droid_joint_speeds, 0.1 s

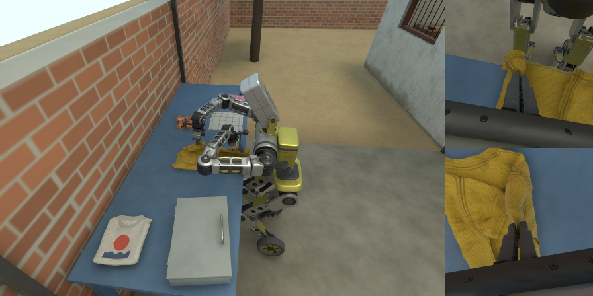R joints 103 13 -88 84 -86 101 69, 465 -29 108, 11 -12 -99, 4 -99 12, 5. L joints 94 15 -85 123 115 -72 -75, 188 -47 64, -40 -24 -89, -4 97 -24, 2. Torso joints 238. Base. Camera 127 1055 1013, 13 -75 -65, -99 -15 -1

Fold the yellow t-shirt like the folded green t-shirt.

[-0.05, -0.36, -0.11, -0.29, -0.06, 0.01, 0.08, 0.94, -0.22, 0.42, 0.01, 0.33, -0.23, 0.24, -0.18, 0.99, -0.002, 0.000, 0.000, 0.00]
